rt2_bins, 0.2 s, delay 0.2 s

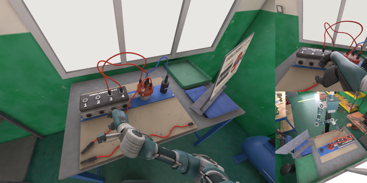R 394 138 168, 23 55 -81, 95 4 30, 31, tips 15 24 124, 24 70 125, 6 70 125, -10 41 66, -22 39 59. Base. Camera 131 -3 682, 67 0 -74, -1 -100 0

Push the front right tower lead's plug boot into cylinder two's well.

0 114 152 119 109 130 151 172 128 128 128 128 128 128 128 128 128 128 128 128 128 128 128 128 128 128
